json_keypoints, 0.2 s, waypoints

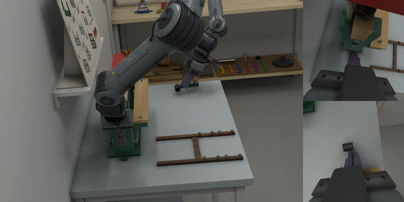R 112 -277 797, 49 3 -87, 6 -100 0, 7. L 354 232 882, 0 -61 -79, -100 -1 0, 0. Base. Camera 195 1562 1648, 3 -89 -45, -100 1 -9
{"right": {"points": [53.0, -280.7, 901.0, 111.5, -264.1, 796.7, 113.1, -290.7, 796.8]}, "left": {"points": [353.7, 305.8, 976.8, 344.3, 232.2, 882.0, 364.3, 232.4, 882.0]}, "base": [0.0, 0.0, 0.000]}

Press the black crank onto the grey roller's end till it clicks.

{"right": {"points": [62.8, -278.5, 916.9, 121.7, -265.4, 812.7, 122.9, -285.4, 812.8]}, "left": {"points": [353.8, 305.6, 976.9, 344.2, 232.0, 882.0, 364.7, 232.1, 882.0]}, "base": [0.0, -0.1, 0.000]}
